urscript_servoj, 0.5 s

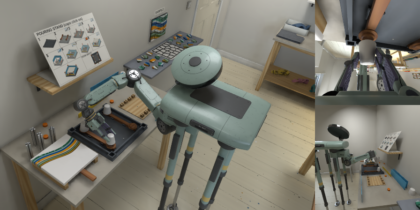R joints 20 111 -97 102 -31 100 64, 488 215 920, -69 -18 -70, 26 -97 0, 43. Torso joints 610. Base. Camera -247 1093 2085, 36 -70 -62, -84 -53 11
servoj([0.3488, 1.9312, -1.6980, 1.7829, -0.5327, 1.7415, 1.1099])
rq_move(164)
set_torso([0.610])
set_base([0.000, 0.000, 0.0000])

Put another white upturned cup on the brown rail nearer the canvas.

servoj([0.3575, 1.9243, -1.7042, 1.8011, -0.5594, 1.7142, 1.1028])
rq_move(171)
